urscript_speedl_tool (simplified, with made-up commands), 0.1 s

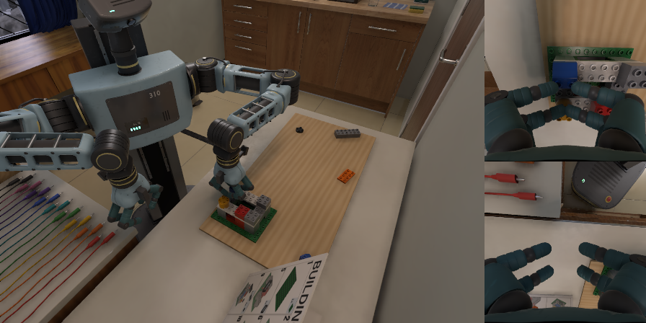R -271 575 403, 0 100 0, 46 0 89, 32, tips 19 -24 109, 19 24 109, -19 24 109, -19 -24 109. L -43 620 505, 2 100 -1, 84 -2 -54, 15, tips 19 15 108, 19 -16 107, -19 -6 108, -19 7 108. Base. Camera 1451, -1 69 72, 100 2 0

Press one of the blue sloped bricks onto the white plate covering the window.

right: speedl(in_tool([0.000, 0.000, 0.000, 0.00, 0.00, 0.00]), a=5)
right: rq_move(181)
right: set_thumb([0.000, 0.000, 0.000])
right: set_index([0.000, 0.000, 0.000])
right: set_middle([0.000, 0.000, 0.000])
right: set_ring([0.000, 0.000, 0.000])
left: speedl(in_tool([0.000, 0.000, 0.000, 0.00, 0.00, 0.00]), a=5)
left: rq_move(255)
left: set_thumb([0.000, 0.000, 0.000])
left: set_index([0.000, 0.000, 0.000])
left: set_middle([0.000, 0.000, 0.000])
left: set_ring([0.000, 0.000, 0.000])
set_base([0.000, 0.000, 0.00])
